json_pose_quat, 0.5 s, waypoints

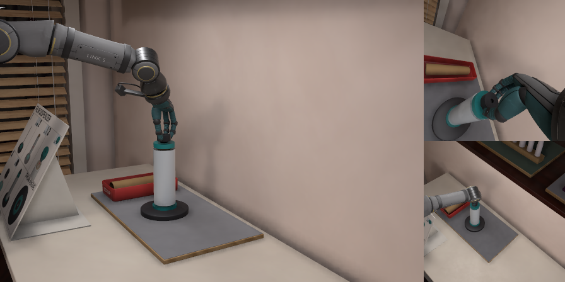R 654 -19 985, 0 0 -100, 81 59 0, 27, tips 11 20 104, 18 60 105, 3 59 105. Base. Camera 148 -1105 1241, 50 84 -22, 86 -51 1
{"arm": {"position": [0.654, -0.019, 0.985], "rotation": [0.000, -0.453, -0.891, 0.000], "gripper": 0.027, "thumb": [0.011, 0.020, 0.104], "index": [0.018, 0.060, 0.105], "middle": [0.003, 0.059, 0.105]}, "base": [0.000, 0.000, 0.000]}

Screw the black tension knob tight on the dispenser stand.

{"arm": {"position": [0.654, -0.019, 0.980], "rotation": [0.002, -0.680, -0.733, 0.001], "gripper": 0.012, "thumb": [0.017, 0.050, 0.092], "index": [0.017, 0.038, 0.098], "middle": [0.004, 0.049, 0.102]}}
